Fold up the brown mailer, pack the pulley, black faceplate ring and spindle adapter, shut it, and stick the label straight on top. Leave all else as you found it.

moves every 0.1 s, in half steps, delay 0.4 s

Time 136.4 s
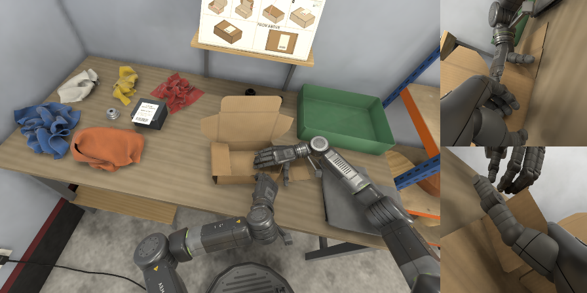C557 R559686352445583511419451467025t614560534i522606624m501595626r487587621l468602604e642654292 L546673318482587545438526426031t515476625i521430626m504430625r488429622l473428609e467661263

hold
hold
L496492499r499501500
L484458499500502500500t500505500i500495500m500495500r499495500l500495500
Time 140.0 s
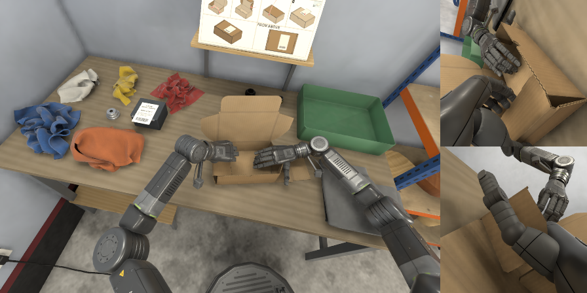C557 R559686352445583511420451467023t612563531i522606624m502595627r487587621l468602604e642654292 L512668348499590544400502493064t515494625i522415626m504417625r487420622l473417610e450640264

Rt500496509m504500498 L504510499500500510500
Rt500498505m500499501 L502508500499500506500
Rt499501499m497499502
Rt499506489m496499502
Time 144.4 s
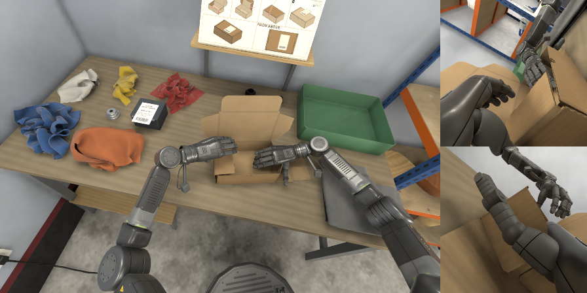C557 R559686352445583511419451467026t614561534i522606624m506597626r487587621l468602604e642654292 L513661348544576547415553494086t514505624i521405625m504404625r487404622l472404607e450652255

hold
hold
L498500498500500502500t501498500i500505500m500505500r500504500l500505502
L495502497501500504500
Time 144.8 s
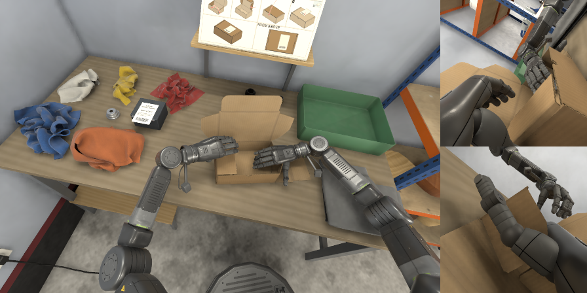C557 R559686352445583511419451467026t613561535i522606624m506597626r487587621l468602604e642654292 L514661349546575547416554494084t514503624i521405625m504404625r487404622l472404607e450652256

L495504497499500506500t501499500m500505500r500504500l500505502
L498504498499500508500i500504500m500505500r500504500l500505501
Rt500499503m497496499 L498506500499500514500i500505500m500505500r500504500l500505500
Rt500498505m495494499 L500506500499500518500m500505500r500505500l500504500
Rt500497507m495493499 L500508500498500525500i500505500m500505500r500505500l500504500
Rm496493499 L502510500499500527500i500505500m500505500r500505500l500505500
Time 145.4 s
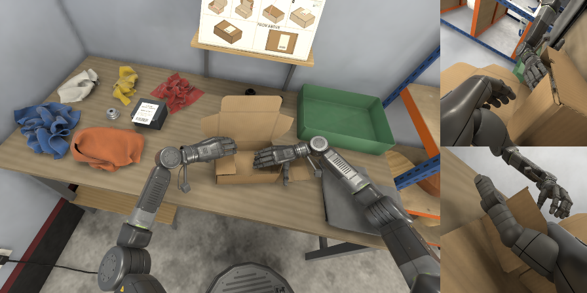C557 R559686352445583510419451467026t613561536i522606624m506597626r487587621l468602604e641654292 L513662348544577547415552494079t514503624i521409625m504409625r487407622l472409609e450652255

Rt500499502m499495500 L504510499497500531500i500505500m500505500r500505500l500505500
Rt500501497m503497501 L504512499498500533500i500505500m500505500r500505500l500504500
L504512499498500535500i500505500m500505500r500505500l500505500
Rt500502495m504503501 L502514498498500535500i500505500m500505500r500505500l500505500
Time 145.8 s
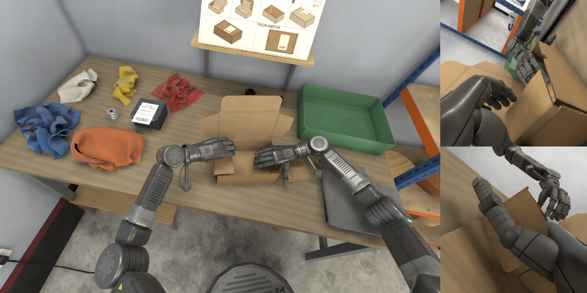C557 R559686352445583510419451467026t613559540i522606624m502594625r487587621l468602604e641654292 L513663348534582546409541494073t514503624i521414625m504415625r487413622l473415609e449649257

Rt499503495m506504501 L500514498500500533500i500499500m500505500r500505500l500505500
Rt499503495m506505501 L496514499503498528500m500505500r500505500l500505500
Rm506503501 L492518499504498522500t500497501i500501500m500501500r500505500l499500500
Rt500500502m503500501 L489528498503498518500t500490501i500505500m500502500l500499500
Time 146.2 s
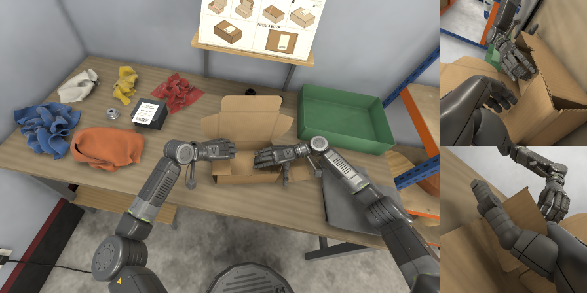C557 R559686352445583511419451467026t613558540i522606624m501593625r487587621l468602604e642654292 L512666348515588545402520494067t515502624i521420625m504421625r487419622l473421609e449643260

Rt501497506m499496500 L486534499502500514500
L484540499504500511500e492504489
L482546499505498507500
L480550500505498503500
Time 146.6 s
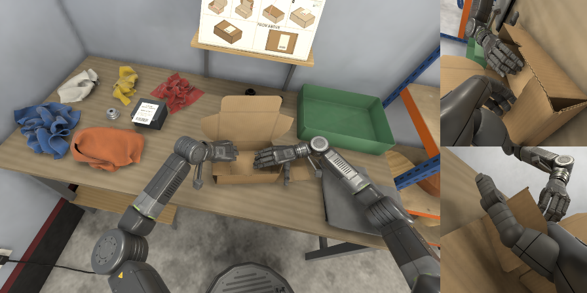C557 R559687352445583511419451467026t613561534i522606624m507598626r487587621l468602604e642654292 L512667348500589546400503494066t515502624i521419626m503423625r487424622l473427609e449640263

L476552500506498499500
L474552501507498495500
L472544501508496490500t501497500i500504499
L470542501508496488500t501496500
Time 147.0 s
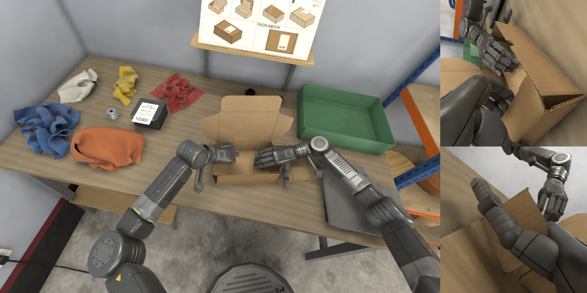C557 R559686351446583510419451467029t614558539i522606624m506597626r487587621l468602604e641653292 L512668348495585553400498494062t514496625i521419626m501420623r487427622l473425609e448640261

L471538499508496486500t501496500i500505499m501510498
L475532498508496486500t501495500i500505500
Rt499502497m497495500 L480530500508496486500t502495500i500507500m500510498
Rt499503494m495492499 L480528500510496486500t503494501i500509500
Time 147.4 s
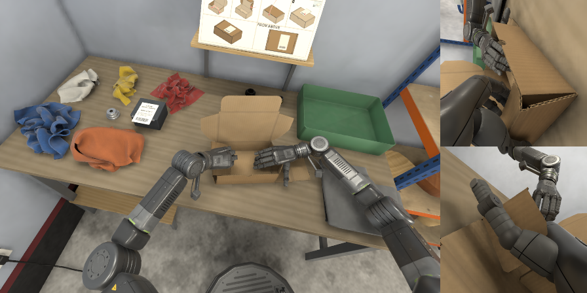C557 R559686351445583510419451467029t614558539i522606624m506597626r487587621l468602604e641654292 L511671347501579561400506495059t515493625i521421625m503416626r485423621l473425609e445644255

Rt499504493m495490499 L480526500510494486500t503494501i500511500m499513498
Rt499503496m496489499 L480526502508494488500t503493500
Rt497506506m499490500 L480524502507494493500t503492500i500514499m499515497r502504499
Rt497504512m503491501 L482524501
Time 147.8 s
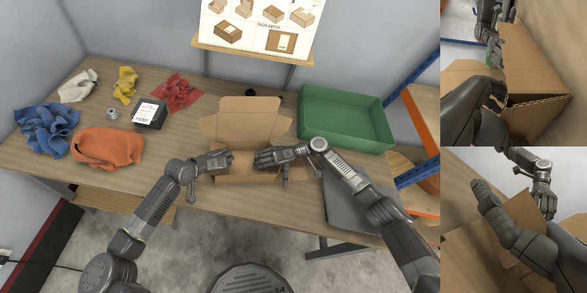C557 R558687351446583511419451467029t614558539i522606624m506598625r487587621l468602604e641654292 L509672347509574567401516495058t512490624i521418625m505415627r485419623l473425609e443648250

Lt503492500i500517499m499516497
L484524501505494503500t503491500r502503499
Rt499503498m506503500 L486528501503494508500
Rt499504495m506504501 L486530501503494508500t503490499i499518499m498517496
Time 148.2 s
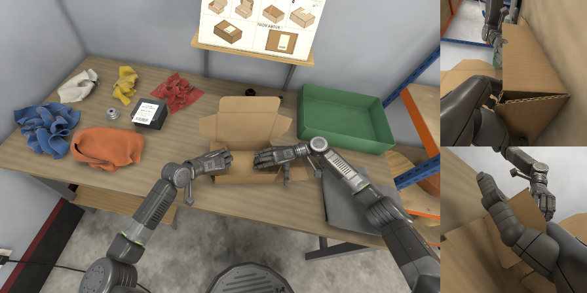C557 R558687351445583511419451466022t612562534i522606624m500593624r487587621l468602604e641654292 L508673347514572568403523496058t513486625i521414625m505413627r486419623l473425609e443650248

Rt498505493m506505501 L486532501501494508500t503489499i499519499
Rt498504494m505503500 L486536501502492510500t503488499i500520499m499518496
Rt499503497m502499500 L488540500502492514500
Rt500500502m499495500 L488542500501492514500t503486499i500522499
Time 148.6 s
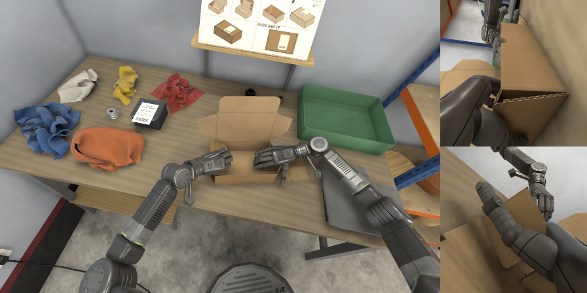C557 R558686351445583511420451467020t610565544i522606624m502593625r487587621l468602604e641654292 L508673348513571569402521496056t513484625i521414625m506413627r486417622l473425609e443650248

L488546500499492514500
L488548500499492516500t502485498i500523498m499518496
L490550500499492516500t502484497i501524498m499519496
L490552500499490516500
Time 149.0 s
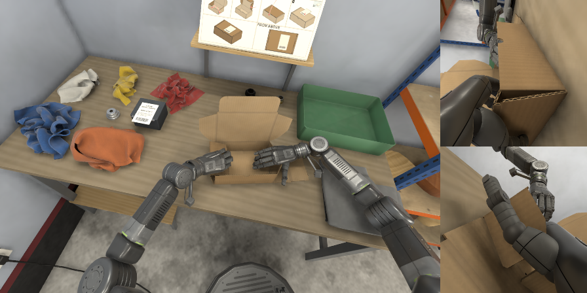C557 R559687351445583511419451467018t609570536i522606624m508599625r487587621l468602604e641654292 L508673348510571570402517496055t514483624i520413624m506413627r485417621l473425609e443649248

L490554500497490515500
Rt500499504m496495499
Rt500498506m495492499 L490554500496490513500
Rt500497508m495490500
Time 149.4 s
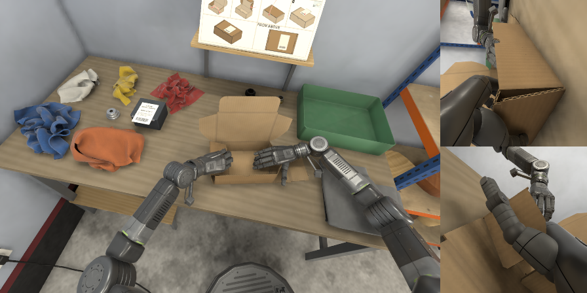C557 R559687351445583510419451467019t610568539i522606624m506598625r487587621l468602604e641654292 L508673348507571570401513498053t514481624i519413624m506414626r484417621l473425609e443648249

Rm497491500
Rm500493501 L496538501t501492500i501512501m499508499r502502501
Rt499502497m503494501 L507512503496492513500t500500501i500500501m500500501r500500501
L511496504497492515500t500501500i500499500m500499500r500499500l500499500
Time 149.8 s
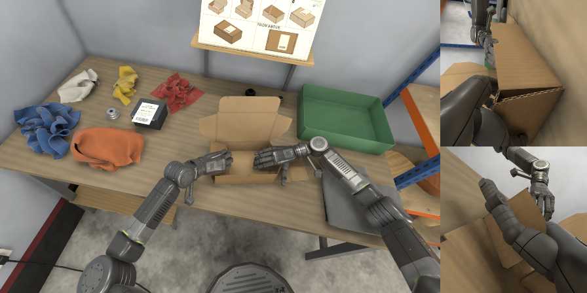C557 R559687351445583510419451467019t610567542i522606624m503595625r487587621l468602604e641654292 L508673348507571570401511498052t514481624i520414624m506416626r484417620l473425609e443648249

Rt498505491m505503501 L509488504494492513500t500501500m500499500r500498500l500498500
Rt498506490m506505501 L503478506494492509500t500501500i500500499m500499499r500497499l500497500
Rt498506490m506506501 L499476504490496502500t500501499i500499500m500499499r500497500l500496500
Rt499503495m506503501 L496476503487498494500t500512500i500494501m499493499r501493500l500488500
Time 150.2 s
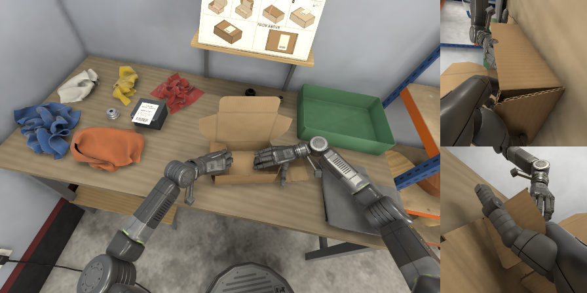C557 R558686351445583510420451467020t610565546i522606624m501593625r487587621l468602604e641654292 L508673347506572569401510498054t514482624i520412624m506415627r483417621l473425609e443648250

Rt500499503m502498501 L496478503485500486500t501519499i500488501m498486498r502486501l500481497
Rt501495510m498493500 L496478503486500478500t501522499i501492502m498485499r504484500l499483496e499492504
L496478501487502472500t501518498m499494499r503491500
L492476501488502466500t501510499i501502500m499502500r502500500
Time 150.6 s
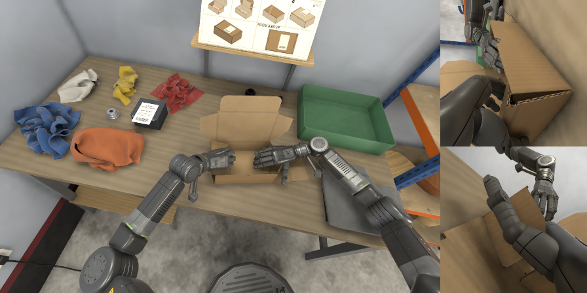C557 R559687352445583511420451467017t608571535i522606624m506599625r487587621l468602604e642654292 L509671348500576565400504495060t514486624i520410624m506412626r483414620l473422609e444645254

L492476499491502461500t500498501i500503500
L490476500493502459500t500492501
L490478500493504459500t499491502i500501500
L490480502493506461500t499493501m500501500
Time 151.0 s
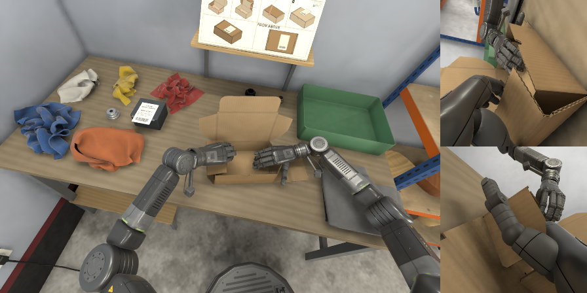C557 R559687352445583511419451467019t608569540i522606624m507599626r487587621l468602604e642654292 L508667348509581558401515495093t515506624i520399625m504398625r486399621l472404606e444643255

Rt500501498 L490484502491508463500
Rt499502496 L490488502493506471500
L496494501495502485500t500497500
Rt499502496
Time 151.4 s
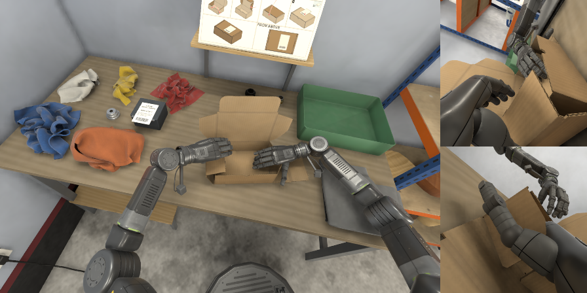C557 R558687351445583511420451467020t609567543i522606624m506598625r487587621l468602604e641654292 L507661348534578552410543495089t515506624i521402626m504402625r487401621l472402606e445648253

Rt500500499 Lt500498500
Rt497503508
Lt500499500
hold
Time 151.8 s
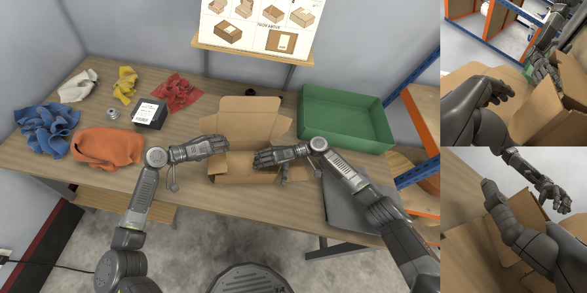C557 R558687351445583511420451467019t608568540i522606624m506597625r487587621l468602604e641654292 L506659348552571547420560496086t515503624i521403626m504402625r487401621l472402606e448652253

Rt498503499
Rt498504495 L504498497t500500501
Rt498505493
hold
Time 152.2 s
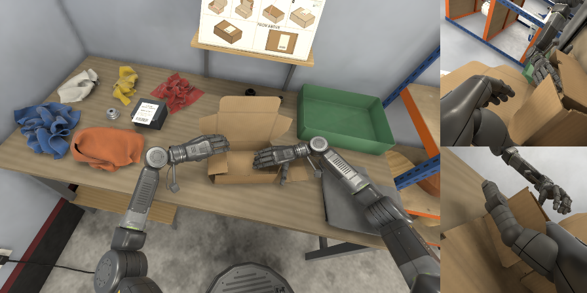C557 R558687351445583511420451467017t606570544i522606624m506597625r487587621l468602604e641654292 L506659348551572547420560495085t515503624i521403626m504402625r487401621l472402606e448652253

Rt500501499
Rt501498504 Lt501499500
L502500500t501501500i500502500m500503500r500504500l500502501
L502502500498502500500t501502500i500508500m500509500r500509500l501507503
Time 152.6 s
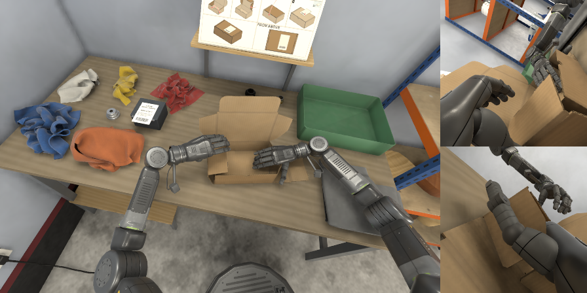C557 R558687351445583511420451467013t604574541i522606624m506597625r487587621l468602604e641654292 L506659348551572547420560495087t515504625i521403626m504402625r487401621l472402606e448652253

L502504502496502503500i500511500m500512500r500513500l501511503
L504504501t500501500i500511500m500512500r500513500l500511502
L504504501498502502500t500501500i500511500m500512500r500513500l500508501
L504506499498502502500t500498501i500499500m500499500r500503500l500502500
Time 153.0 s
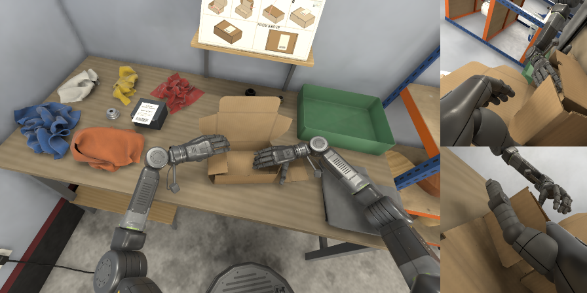C557 R558687351445583511420451467014t605573542i522606624m506597625r487587621l468602604e641654292 L506659348551572547420560495086t515504625i521403626m504403625r487402621l472402606e448652253

L504506499496502503500t500487502i500502500m500499500
L504506499496502503500t501474503i500506499m500500499
L504504499496502503500t501466501i500513499m500506499r500499500
L504504499499502504500i500511499
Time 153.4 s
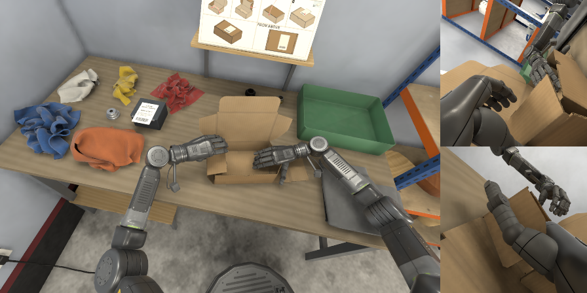C557 R558687351445583511419451467014t605573543i522606624m506597625r487587621l468602604e641654292 L507660348551573545419559495076t515507624i521416626m504417625r487418621l473415609e449651254

L504502499t501480496i500510499m500508499r500504500l499504500
Rt500500501 L506502501498502502500t501492497i500504499r500507500l499507500
Rt500500502 L506504501496502503500t500502497i500497501m500503501r500507500l500507500
L508504501t501507498i500491501m500498502r500502500l500501500
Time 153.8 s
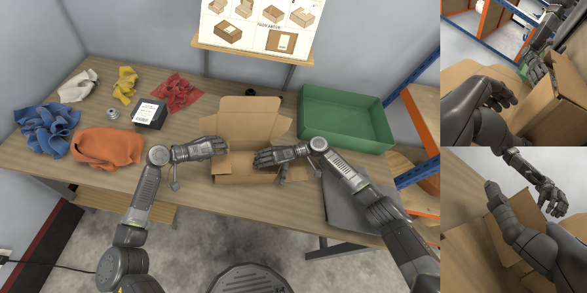C557 R558687351445583511420451467014t605573543i522606624m506597625r487587621l468602604e641654292 L507661348550575543418558495059t515493627i521421625m504417625r487417621l473415609e449651255

L506504499498502502500t501507498
Rt499501500 Lt501505499i500496500
Rt499502498 L502500500498500500500m500499500
Lt500500501
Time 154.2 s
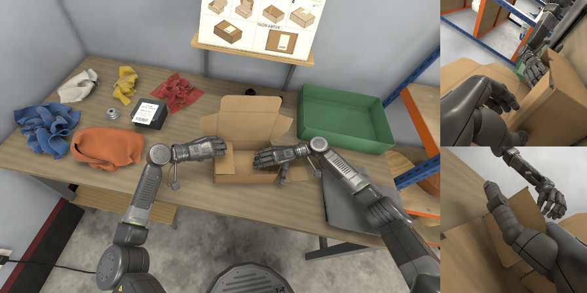C557 R558687351444582511420450467015t606572544i522606624m506598625r487587621l468602604e642654292 L507662348549577542417555495036t514479625i521430624m504426624r487423621l472421609e450650256

Lt500498501
hold
hold
hold
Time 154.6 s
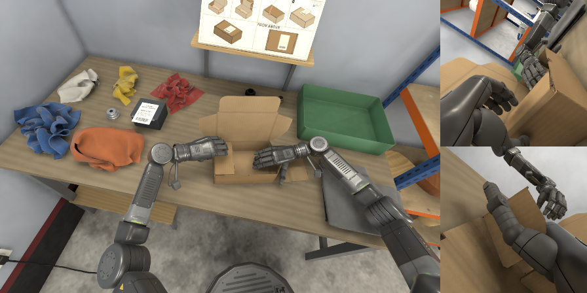C557 R558687351445583511419451467015t606572544i522606624m506597625r487587621l468602604e641654292 L508663348548578540416554495048t515486623i521423625m504423626r487423621l472420609e450650257

L500498498
hold
Lt500499500
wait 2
R501520496496504499500 L504500501498502511500
R503518493491506497500 L507500503495502519500
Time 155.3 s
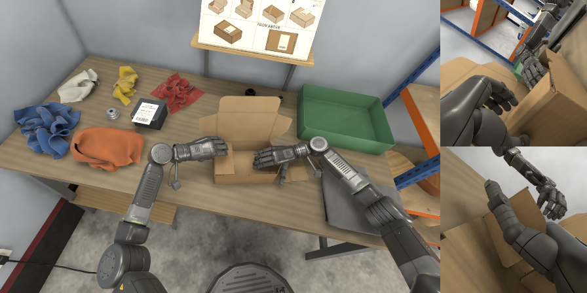C557 R558687351445583511420451467014t606573542i522606624m506597625r487587621l468602604e641654292 L508663348548578540416555495046t515484624i521423625m504423626r487423621l472420609e450650257

R503518493489506496500 L509500503494502525500
R503518493489504496500 L508502501496502523500
L506500499497502517500
R503520495t500500501 Le497486505
R503520495496502499500t500499502
